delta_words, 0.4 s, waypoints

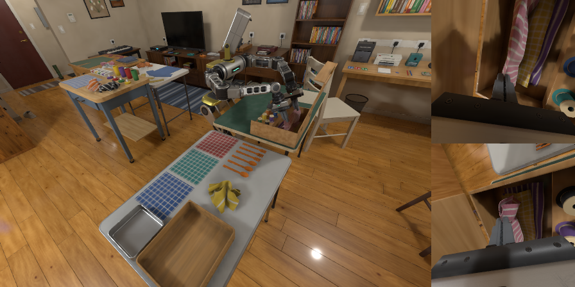R 385 602 918, 39 87 -31, -69 50 53, 2. L 492 607 1051, 28 86 -43, -69 50 53, 2. Base. Camera 728, -4 63 77, 100 7 0

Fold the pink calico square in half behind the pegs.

R right 5 down 18 near 3 tipaway 0 open 1 L right 4 down 10 near 3 tipaway 0 close 2
